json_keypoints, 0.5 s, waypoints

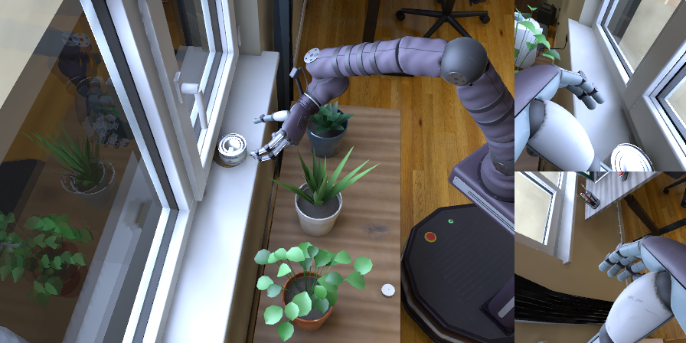R 491 -73 499, 62 73 -28, 60 -68 -43, 114, tips 15 -24 137, 21 109 141, 4 109 141, -13 110 136, -28 111 118. L 514 673 354, 53 67 -52, 79 -62 1, 100, tips 15 15 140, 23 -99 141, 6 -99 140, -9 -32 70, -22 -32 63. Camera -222 1133 1437, 49 -30 -82, -59 -81 -5
{"right": {"points": [416.5, -161.2, 532.8, 450.9, -28.1, 527.9, 531.7, -118.8, 470.8], "thumb": [15.1, -24.4, 137.4], "index": [21.1, 109.2, 140.6], "middle": [3.9, 109.5, 140.5], "ring": [-12.6, 110.0, 135.9], "little": [-28.1, 111.1, 118.2]}, "left": {"points": [449.9, 592.1, 415.4, 560.9, 635.5, 353.9, 466.9, 709.7, 353.1], "thumb": [15.2, 15.5, 139.8], "index": [23.3, -99.2, 140.8], "middle": [6.5, -99.2, 140.2], "ring": [-9.1, -32.3, 70.2], "little": [-22.4, -31.7, 62.6]}}

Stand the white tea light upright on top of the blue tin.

{"right": {"points": [415.8, -161.0, 533.0, 450.3, -28.0, 528.3, 531.1, -118.7, 471.3]}, "left": {"points": [366.9, 530.5, 484.4, 440.9, 596.2, 401.7, 351.9, 627.0, 400.2], "thumb": [15.2, 3.5, 139.8], "index": [23.3, -85.7, 139.9], "middle": [6.5, -84.6, 140.3], "ring": [-9.1, -32.3, 70.3], "little": [-22.5, -31.2, 61.8]}}
